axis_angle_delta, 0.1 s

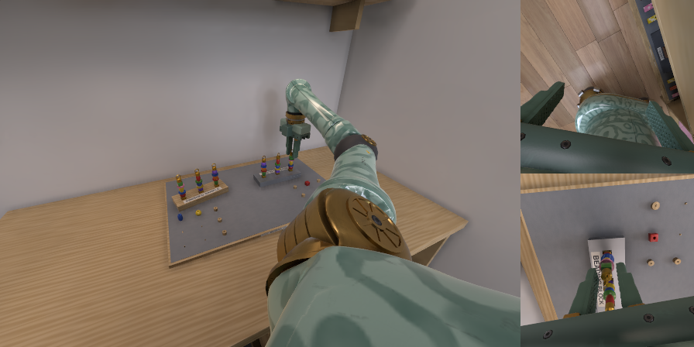R 216 -770 960, 1 -1 -100, -76 65 -1, 25. L 384 147 582, 0 0 -100, 0 -100 0, 110. Base. Head -74 32. Camera 138 -86 1288, 24 -82 -53, -96 -28 0

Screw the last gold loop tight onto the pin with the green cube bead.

right position: 0.0 0.0 0.1; rotation: 0.00 0.02 1.00 25.5
left position: 0.0 0.0 0.0
base: 0.0 0.0 0.0
head: 0.1 0.0
